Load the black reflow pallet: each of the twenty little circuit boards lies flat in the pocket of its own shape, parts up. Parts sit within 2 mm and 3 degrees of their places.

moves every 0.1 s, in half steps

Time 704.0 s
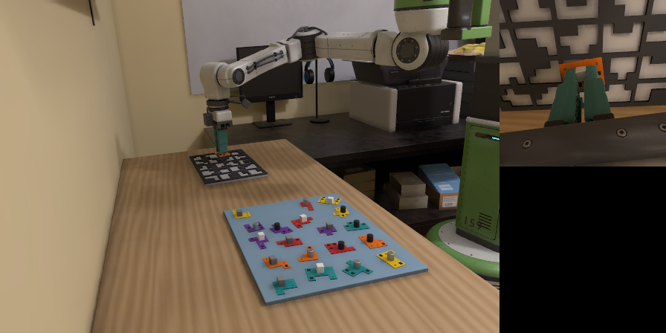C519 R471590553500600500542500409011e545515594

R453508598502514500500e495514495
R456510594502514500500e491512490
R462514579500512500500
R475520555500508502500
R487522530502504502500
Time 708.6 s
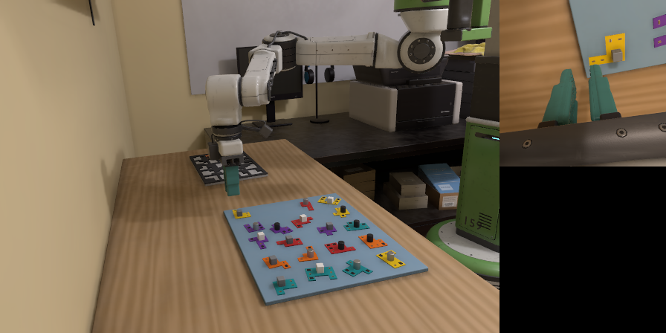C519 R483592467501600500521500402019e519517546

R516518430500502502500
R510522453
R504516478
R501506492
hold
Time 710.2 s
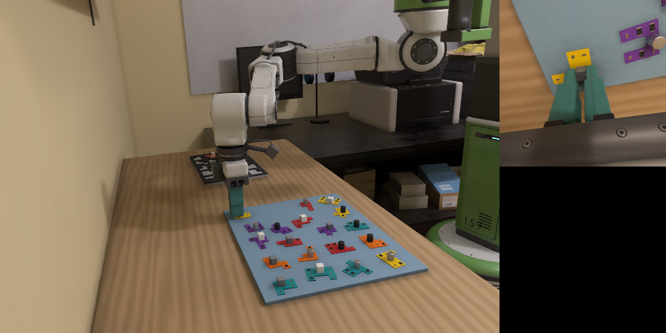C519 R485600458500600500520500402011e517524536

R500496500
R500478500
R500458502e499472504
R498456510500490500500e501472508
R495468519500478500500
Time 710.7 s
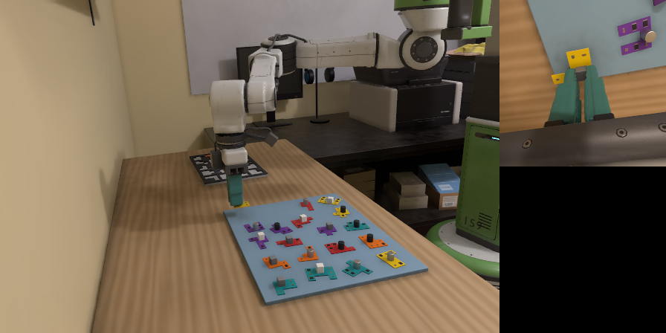C519 R485593459500600500525500403011e517519537

R492480535500462500500
R488484547500446500500e506484537
R487490551500436500500
R487494553500432500500
R487494553500430500500
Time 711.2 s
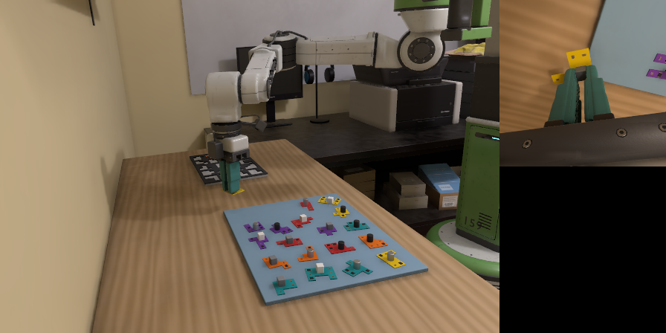C519 R482590472500600500570500428011e519517547

R485496552500428500500e508496536
R485498552500428500500e509494534
R487498553500428500500e512496538
R487498553500428500500e511500534
R487498553502428500500e512496535
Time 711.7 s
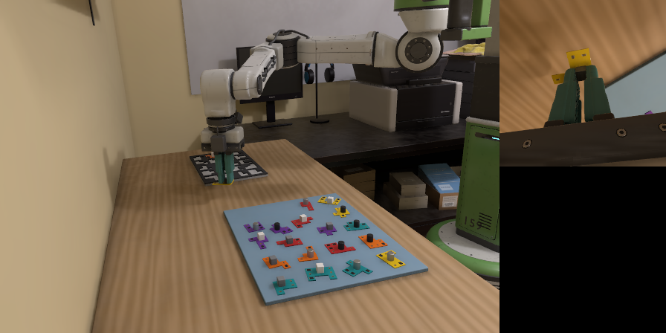C519 R478590484500600500598500479011e522517557

R487498553502428500500e514498537
R487500553500426500500e513498533
R486500550500428500500
R485500552500428500500
R485496552500428500500
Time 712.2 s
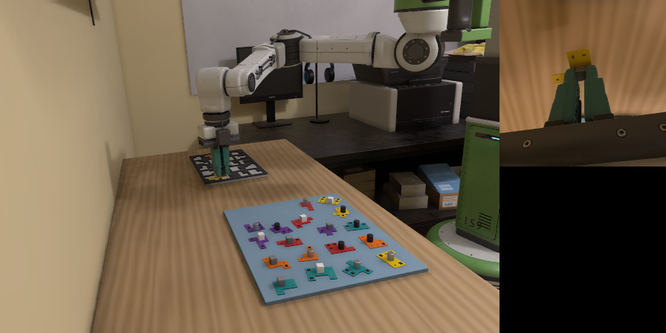C519 R475590498500600500591500542011e525517566

R487502553500428500500e515498531
R487502551500428500500e515494529
R487502553500428500500
R487502553500428500500
R487502553500428500500
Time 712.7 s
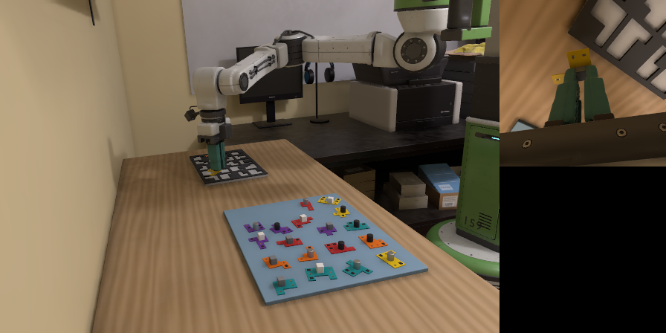C519 R471590513500600500541500591011e529517573

R487504553500428500500e516498525
R487506553500428500500
R487508551500430502500
R488512545500436502500
R490518533500452500500
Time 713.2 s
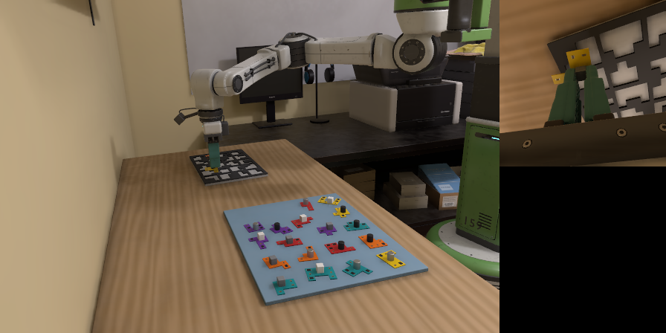C519 R468593525500600500481500598011e533519579

R494522521500468500500e501508504
R498516510500484500500
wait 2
R500498500
hold
R500506500
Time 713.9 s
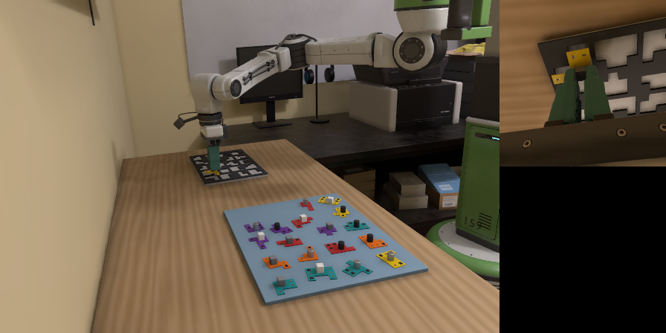C519 R467596527500600500471500596011e533520580

R500518500
R500524500
R500520500
R500512500
hold
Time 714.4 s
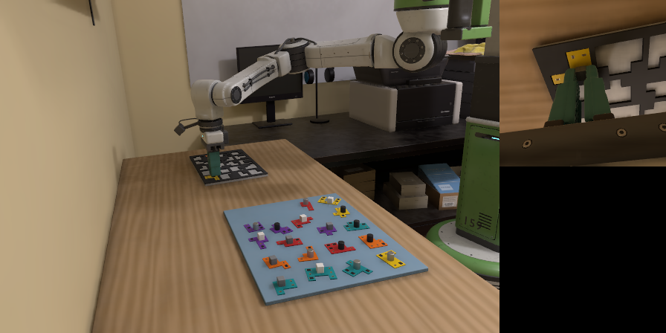C519 R467600528500600500471500596011e533523580

hold
hold
R500498500500500500510
R500498500500500500508
hold
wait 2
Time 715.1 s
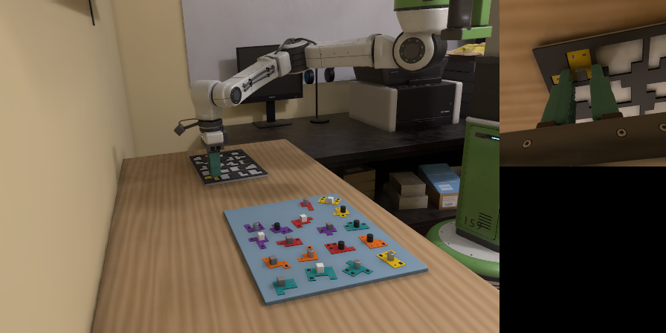C519 R467600527500600500471500596021e533523579

hold
R502488500
R502468500
R507458493
R517462483500502500500
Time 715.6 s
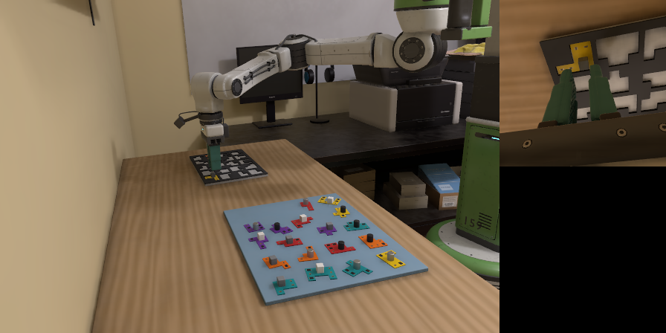C519 R468594526500600500472500596019e534521580

R536474465500504500500e502476502
R558482445500506500500e500478500
R572488431500506500500e498488498
R577492428500508500500e497494495
R577494428500508500500e492492487
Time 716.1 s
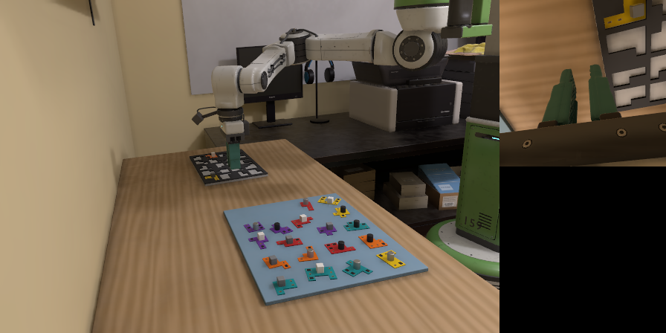C519 R484590511500600500477500597019e534516580

R575496427500508498500e487494480
R575498427500508498500e484500475
R575496429498508500500e484498475
R577502428498508500500
R575502427500508500500
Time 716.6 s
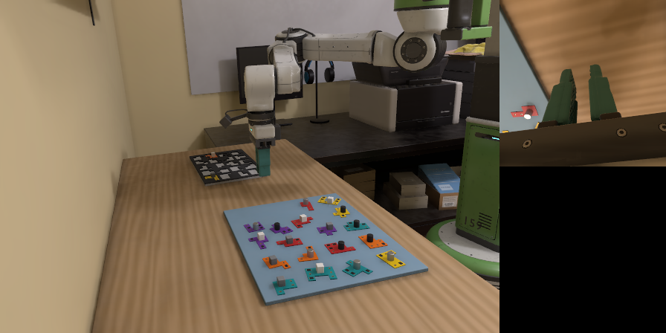C519 R502590494500600500484500599019e530516574

R575506427500508498500
R577506428500508498500
R575508429500506500500e473508443
R570510433500506500500e473510441
R558516445498506500500e480516450
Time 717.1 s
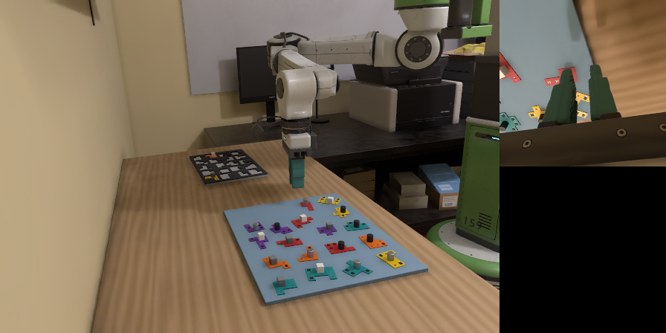C519 R523592474500600500491500600019e523518560

R541524460
R524520478500502500500
R510508491500502500500
hold
hold
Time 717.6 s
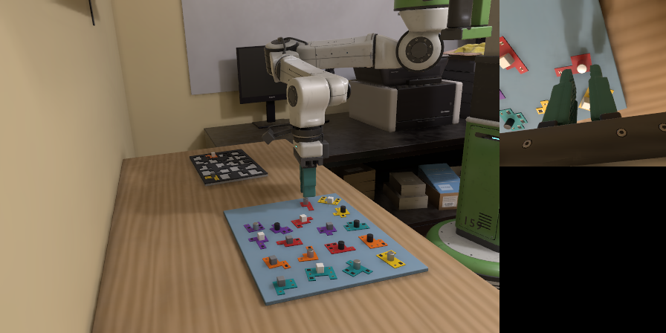C519 R527596470500600500493500600019e521522554

R502500500
R502502500
R500512500
R500522502
R500522502
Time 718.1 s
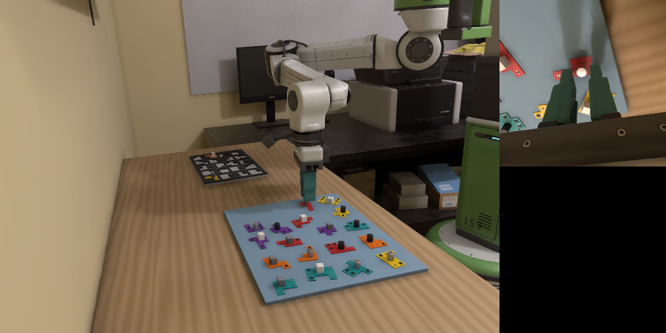C519 R527599470500600500493500600019e521524554

R500516500500500500488
hold
hold
hold
hold
hold
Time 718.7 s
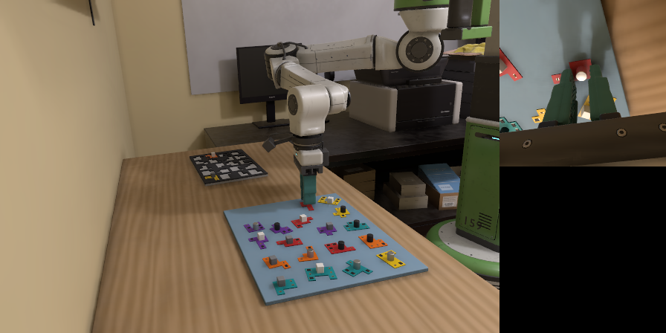C519 R527600470500600500493500600014e521525554

hold
hold
R500496500
R500478500500500500496
R500460502500502500504
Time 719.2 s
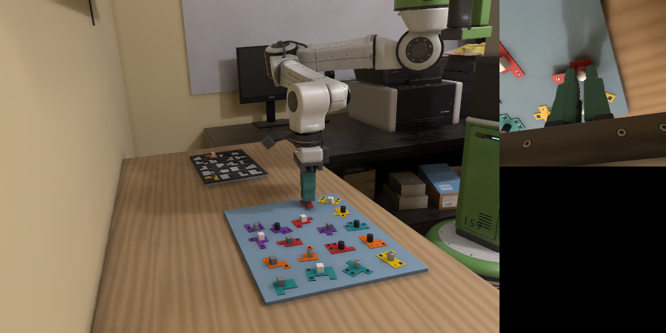C519 R527599470500600500493500600010e521524554

R494458509500510500500
R487468518500522500500
R479480531500538498500e511484532
R473486542500552500500
R468490547500562500500
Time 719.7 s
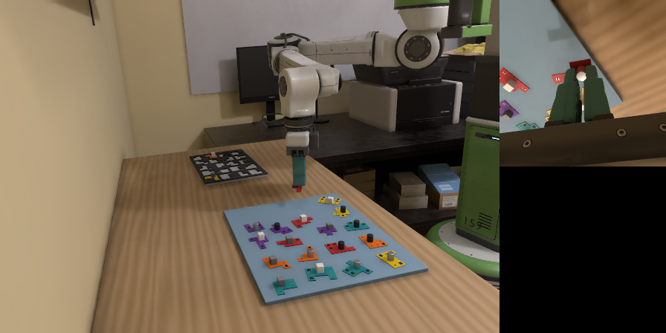C519 R522591477500600500524500597010e523519561

R468494547500568500500
R466494547502570500500e519498542
R466496547502570500500e518496537
R468498547500570500500e522498540
R468498547500570500500e522500540
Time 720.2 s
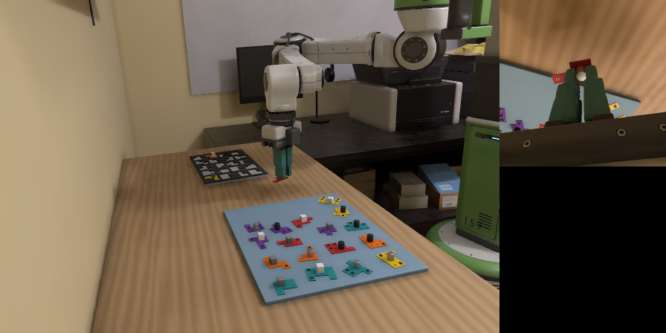C519 R514590490500600500577500564010e529519572

R468500547500570500500e520504538
R468496545500570500500e521502534
R468500545500570500500e519504532
R466502547500570500500e519504530
R466500547500570500500e520500528
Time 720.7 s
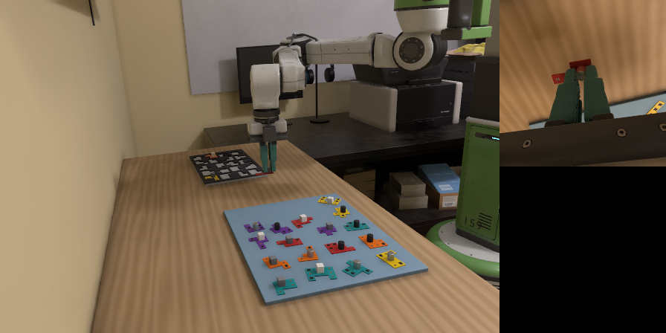C519 R505590502500600500600500505010e534520581

R468500547500570500500
R468500545502570500500
R468500547502570500500
R468502547500570500500e515502519
R468502547500570500500e515500519
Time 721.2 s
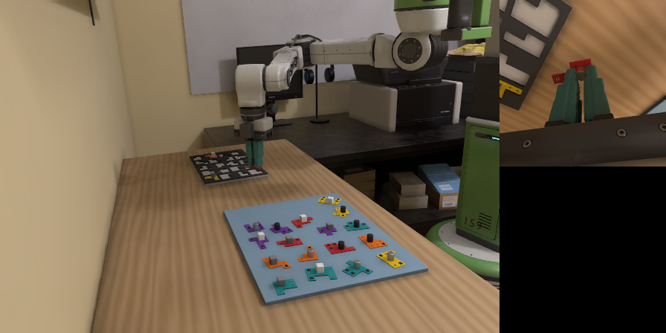C519 R496591514500600500583500444010e539521587

R468504545500570500500e515504517
R468504545500570500500e517508519
R468510545500566500500e514512514
R471516542500560500500e512512512
R479518531500546500500
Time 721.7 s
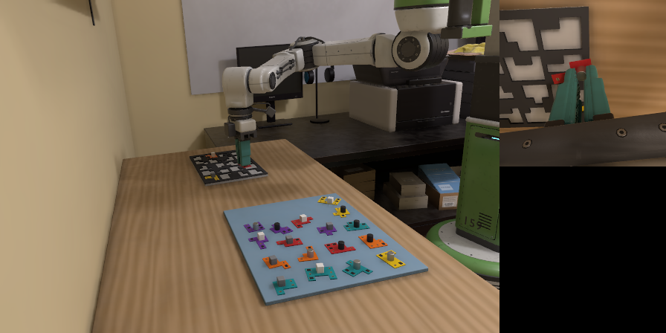C519 R489593525501600500542500409010e543523591

R487522520500530500500
R492516509500516500500
hold
hold
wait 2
R502510500
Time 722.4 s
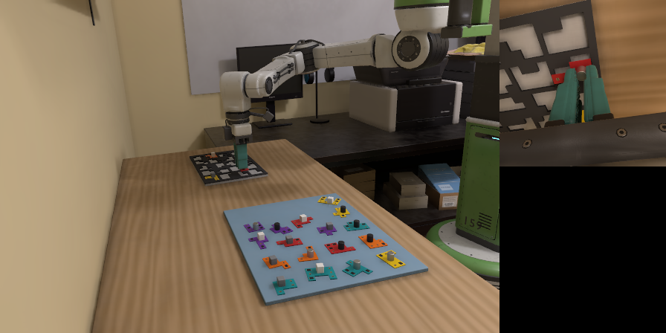C519 R487596527501600500529500404010e543525591

R500522500500498500500
R500524500
R500514500
R500506500
hold
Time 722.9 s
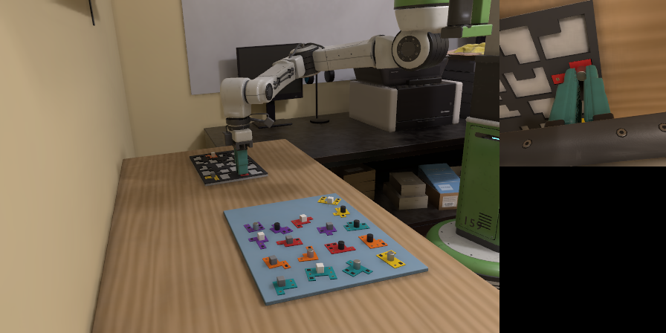C519 R487600527501600500529500404010e543528591

hold
hold
R502500500500500500510
R502500500500500500508
hold
R500498500
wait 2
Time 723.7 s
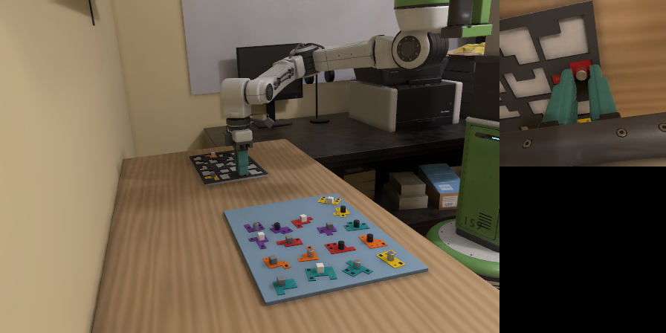C519 R487600527501600500529500404018e543528591

R500488500
R500468500
R507458493500498500500
R520464479500494500500e494474497
R538474458500486500500e493478495
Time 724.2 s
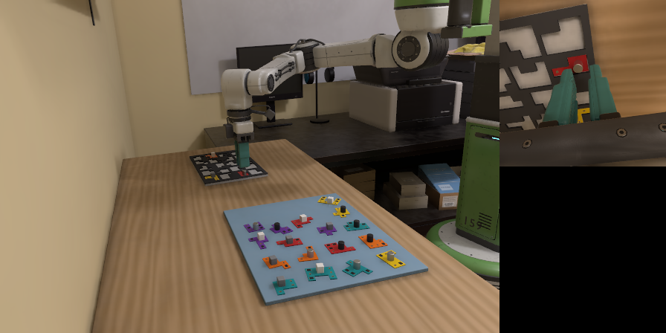C519 R489593525500600500531500405018e543524591

R558482435500478500500e486490486
R572488419500472500500e479494478
R577494416500468500500e475496469
R577496416500466500500e470502462
R575494415500466500500e466502458
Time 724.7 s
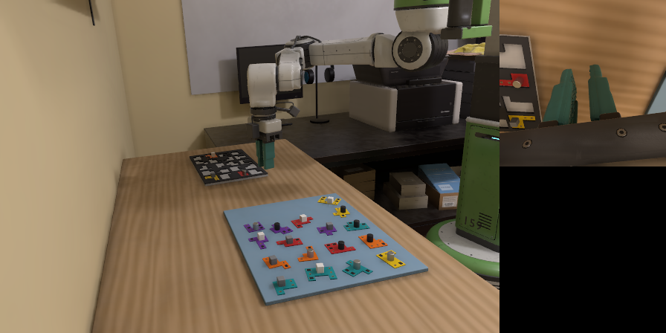C519 R506590506500600500554500416018e537522585

R577504416500466500500e464506451
R577500416500466500500e461506443
R577502416500466500500e459508432
R577506416500466498500e458512424
R575508417498466498500e461508420
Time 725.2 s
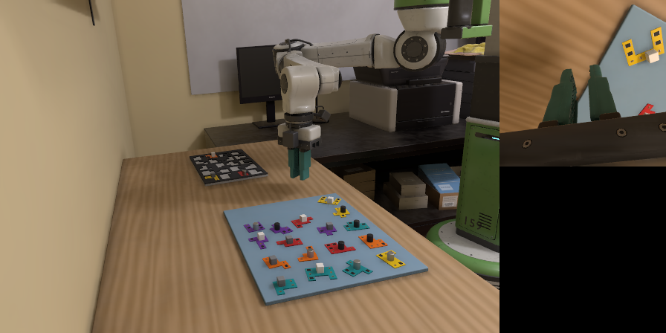C519 R526591484500600501577501436018e527524569

R570510420498468500500e465512419
R560516435500474500500
R542522454500482500500
R523520473500490500500
R510512489
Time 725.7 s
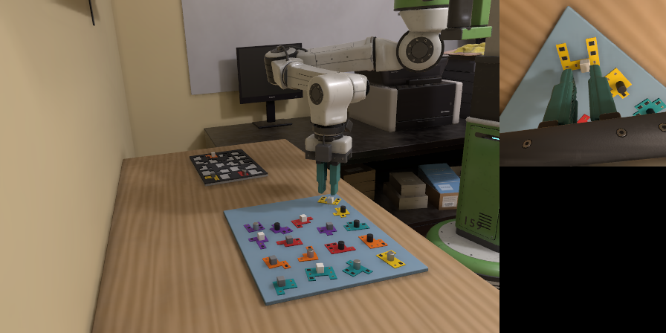C519 R539595469500600501589501453018e521528552

hold
hold
hold
R500510500
R500522500
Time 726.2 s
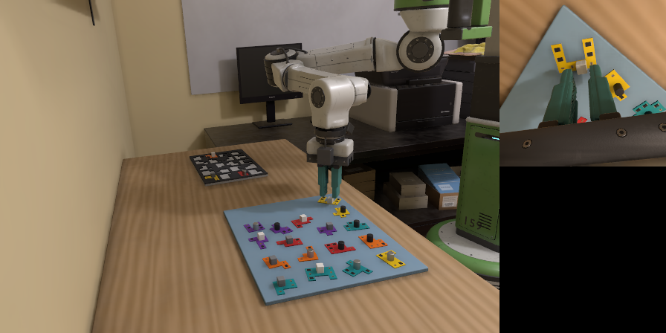C519 R540597468500600500589500454018e521529552

R500524502
R500516500
hold
hold
hold
R500500502500500500488
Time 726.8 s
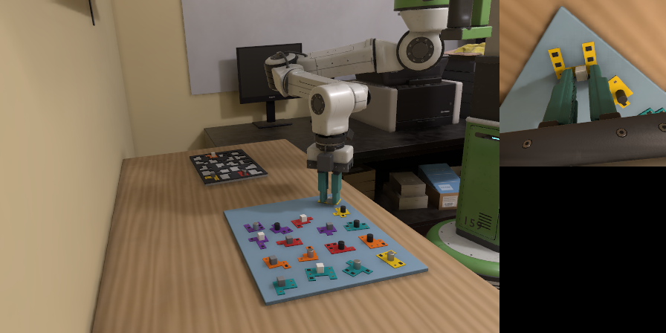C519 R540600468500600500589500454018e521532552

hold
hold
hold
hold
hold
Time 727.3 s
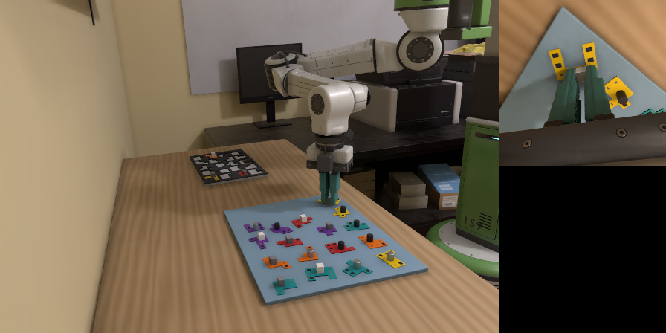C519 R540600469500600500589500454011e521532552

hold
hold
R500488500
R500466500
R496456510500502500500
R486462524500506500500
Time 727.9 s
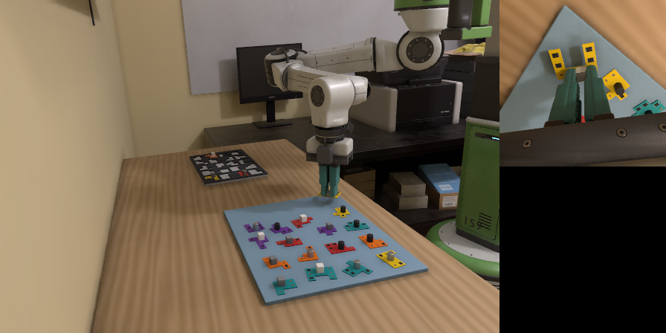C519 R539596469500600500589500454011e521528553

R470474548500510500500e517474558
R453482575500516500500e532478588
R442488594500522500500e544482601
R439492597500526500500e550482600
R439494597500526500500
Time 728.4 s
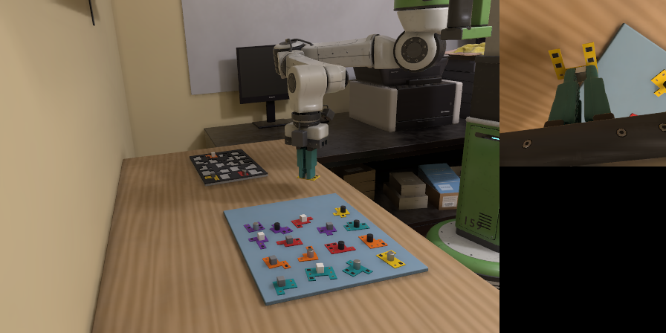C519 R527591488500600500580500440011e530523574

R439496597500526500500
R441498598502526500500
R439498597502526500500
R439498597500524500500e552490555
R439500597500526500500e547490546
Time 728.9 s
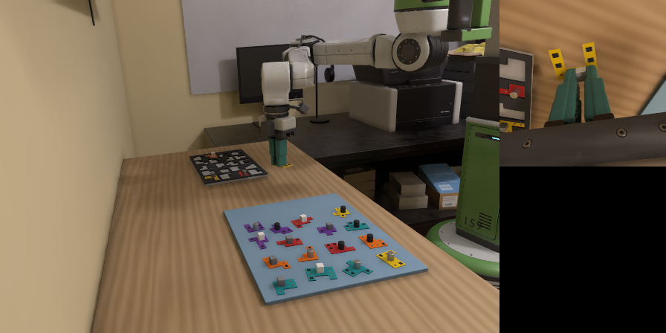C519 R511590514500600500564500423011e544521593

R441502598500526500500e546494542
R441504598500526500500e541498535
R439504597502526500500e536498528
R437504597502526502500e527500521
R441508596502524500500e520500515
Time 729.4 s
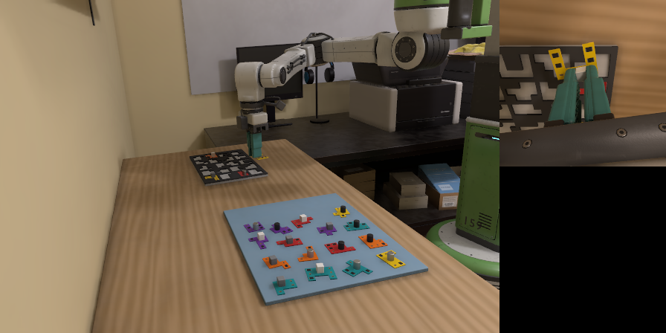C519 R495591539500600500544500410011e554521601

R444510592500524500500
R453514575500520500500
R467520553502514502500
R481520529502508502500
hold
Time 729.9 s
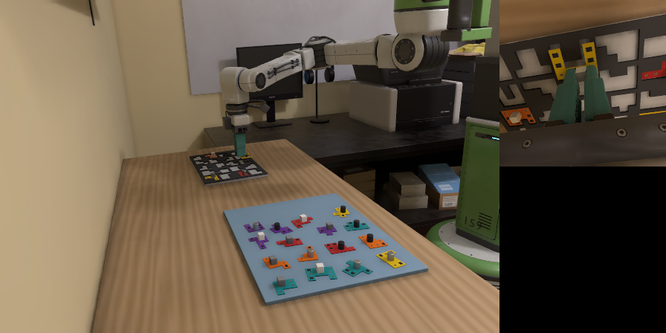C519 R485595556500600500530500405011e556524603

R499502504
hold
hold
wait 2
R500512498
R502524498
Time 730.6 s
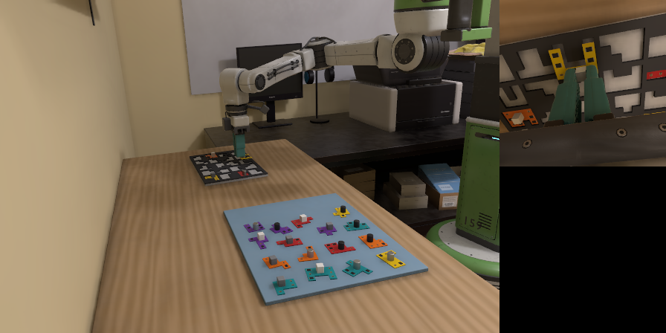C519 R485596557500600500529500404011e556524603

R502524498
R500514500
R500506500
hold
hold
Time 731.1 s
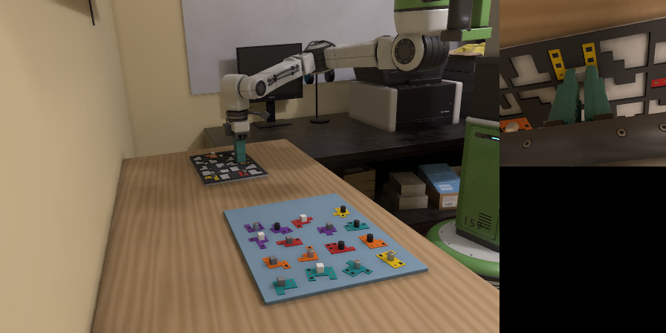C519 R485600557500600500529500404011e556527603

hold
R500500500500500500510
R500500500500500500508
hold
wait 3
R500488500e498484500
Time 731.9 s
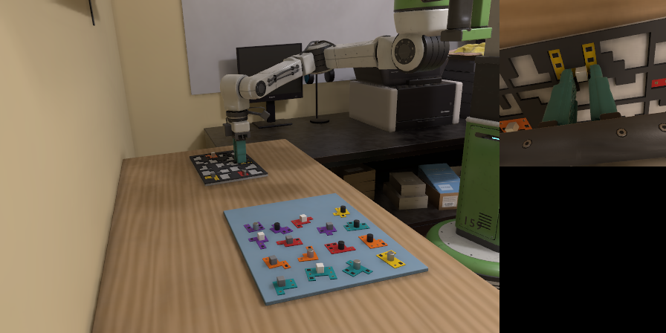C519 R485600557500600500529500404019e556527603

R500466500
R502456490500496500500
R505464470500490500500
R506474442500480500500
R509482410500470498500
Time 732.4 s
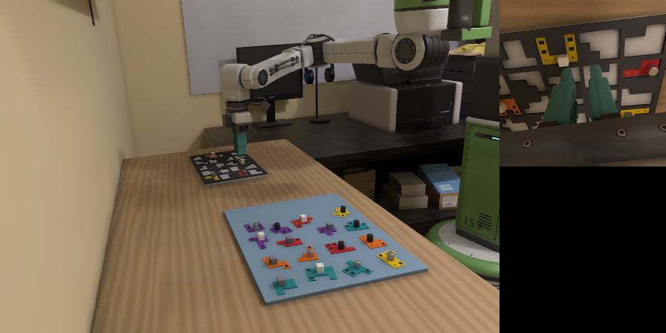C519 R486592548500600500539500408019e554522602

R510488392500460498500e450494459
R511492384500456500500e445490452
R511496384498454500500
R511498384498452500500
R509496386500452500500
